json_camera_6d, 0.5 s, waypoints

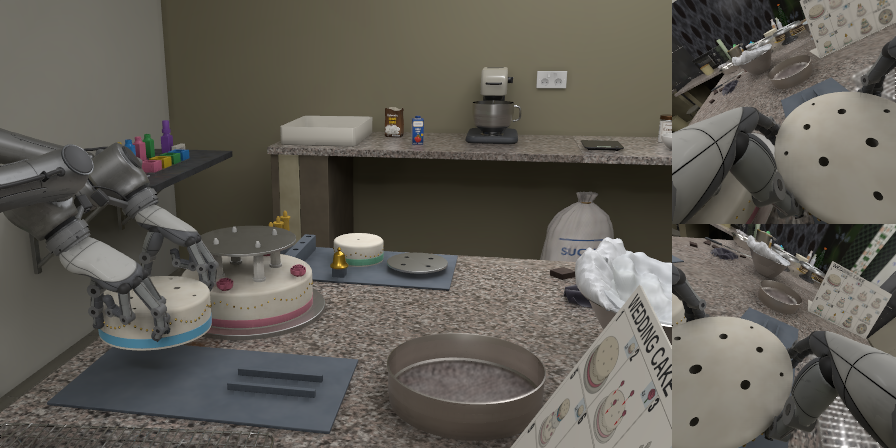R -316 152 1100, 6 91 42, 94 10 -34, 91, tips 10 -3 133, 26 106 135, 7 104 135, -11 44 71. L -281 112 1251, -1 100 10, -100 -2 7, 92, tips 10 4 133, 24 -105 135, 7 -101 135, -11 -43 69. Base. Camera 547, -1 -96 -26
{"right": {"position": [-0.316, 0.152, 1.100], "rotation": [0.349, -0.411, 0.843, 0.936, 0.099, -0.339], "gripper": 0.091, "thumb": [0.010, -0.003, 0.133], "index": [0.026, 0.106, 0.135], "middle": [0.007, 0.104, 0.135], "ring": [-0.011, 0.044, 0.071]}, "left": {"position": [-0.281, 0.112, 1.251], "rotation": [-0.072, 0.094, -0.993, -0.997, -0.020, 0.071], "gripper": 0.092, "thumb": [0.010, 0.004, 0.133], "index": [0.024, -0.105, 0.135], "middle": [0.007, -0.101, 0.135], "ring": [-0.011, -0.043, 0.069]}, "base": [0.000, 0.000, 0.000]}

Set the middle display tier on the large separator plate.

{"right": {"position": [-0.296, 0.077, 1.133], "rotation": [0.339, -0.413, 0.845, 0.939, 0.097, -0.329], "gripper": 0.076, "thumb": [0.011, 0.007, 0.134], "index": [0.027, 0.090, 0.136], "middle": [0.007, 0.103, 0.135], "ring": [-0.011, 0.044, 0.071]}, "left": {"position": [-0.260, 0.039, 1.277], "rotation": [-0.068, 0.093, -0.993, -0.998, -0.019, 0.067], "gripper": 0.077, "thumb": [0.010, 0.001, 0.134], "index": [0.026, -0.103, 0.135], "middle": [0.007, -0.102, 0.135], "ring": [-0.011, -0.043, 0.069]}, "base": [0.000, 0.000, 0.000]}
